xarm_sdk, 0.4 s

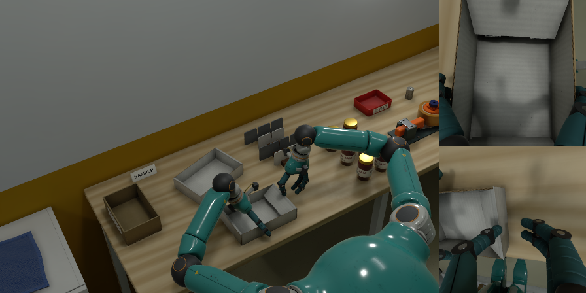R 533 -156 63, 3 20 -98, -6 -98 -20, 30, tips 0 -26 146, 12 21 146, -12 21 147. L 539 -4 20, -5 -45 -89, -100 7 2, 126, tips 0 99 129, 12 -103 128, -12 -101 130. Camera -514 709 1444, 66 -37 -65, -54 -84 -6
right.set_servo_cartesian([532.6, -156.3, 63.2, -168.6, -1.1, -3.6])
right.set_gripper_position(204)
right.move_thumb(0.0, -26.4, 146.5)
right.move_index(11.5, 21.0, 146.4)
right.move_middle(-11.5, 21.0, 146.5)
left.set_servo_cartesian([538.5, -4.0, 19.9, 178.9, -26.8, -93.3])
left.set_gripper_position(850)
left.move_thumb(0.0, 98.5, 128.9)
left.move_index(11.5, -102.6, 128.4)
left.move_middle(-11.5, -100.8, 129.7)

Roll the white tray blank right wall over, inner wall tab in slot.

right.set_servo_cartesian([531.8, -152.0, 53.7, -169.1, -1.1, -3.6])
right.set_gripper_position(355)
right.move_thumb(0.0, -47.7, 148.7)
right.move_index(11.5, 20.5, 146.3)
right.move_middle(-11.5, 20.6, 146.5)
left.set_servo_cartesian([538.6, -4.5, 14.6, 179.5, -27.5, -93.5])
left.move_thumb(0.0, 94.4, 132.1)
left.move_index(11.5, -102.0, 128.2)
left.move_middle(-11.5, -97.8, 132.7)
